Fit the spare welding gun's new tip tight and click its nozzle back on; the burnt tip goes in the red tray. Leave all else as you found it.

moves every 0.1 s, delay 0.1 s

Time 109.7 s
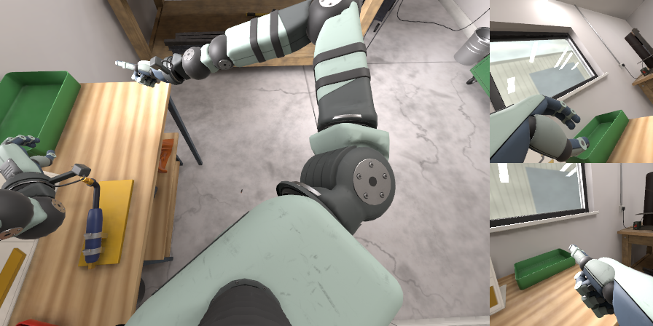C566 R425598351429551452441493580000t555580567i519534550m505531548r490529545e541551347 L386596303468568566565567463021t513478604i520443605m506444605r492466555e420514238 E460566

hold
hold
hold
B500495495
B501485485
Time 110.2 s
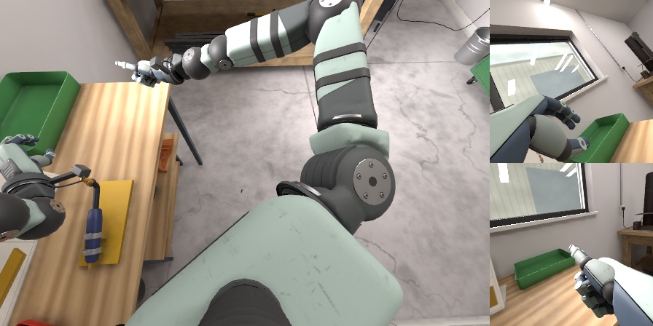C566 R425598351429551452441493580000t555580567i519534550m505531548r490529545e541551347 L386596303468567567564567463021t513478604i520443605m506444605r492466555e421514239 E460566

B501473474
B501463464
B500454456
B500447448
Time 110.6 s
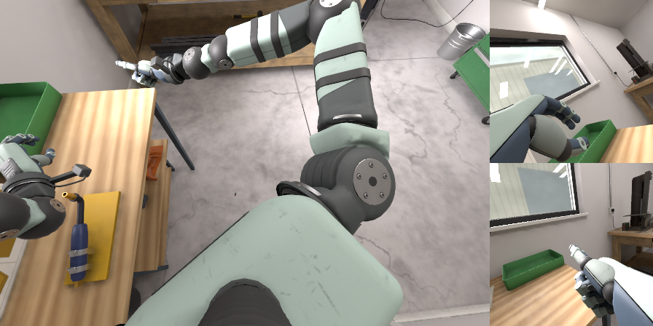C566 R426598351429552452441493580000t555580567i519534550m505531548r490529545e542551348 L386596304468567567564567463021t513478604i520443605m506444605r492466555e422514240 E460566

B500442443
B500439440
L501499498 B499437439
B499438440
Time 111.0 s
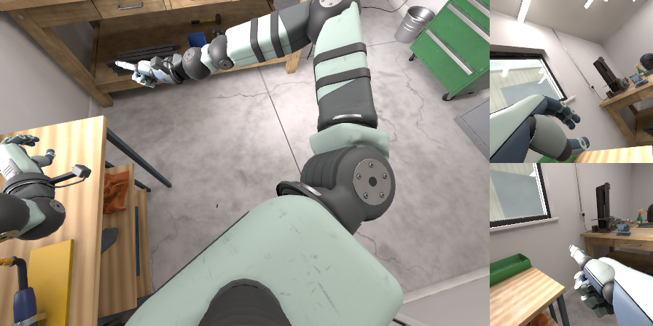C566 R425598350429551452441493580000t555580567i519534550m505531548r490529545e541551346 L386596303468567567564567463021t513478604i520443605m506444605r492466555e421514239 E460566

B500442443
B500447447
B500454454
B500461462
